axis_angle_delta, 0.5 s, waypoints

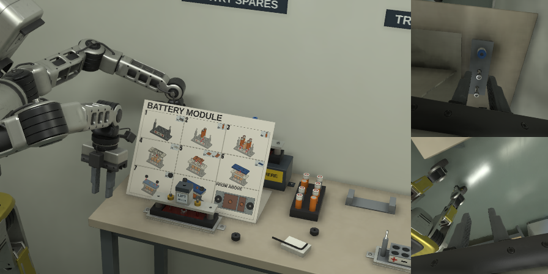R 348 27 196, -5 -17 -98, 95 -30 0, 32. L 424 532 70, 0 0 -100, 29 96 0, 29. Base. Camera 842 -1295 1078, -15 88 -46, 98 18 3

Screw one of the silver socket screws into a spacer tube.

right position: 0.0 0.0 0.0
left position: 0.0 -0.1 -1.0
base: 0.0 0.0 0.0
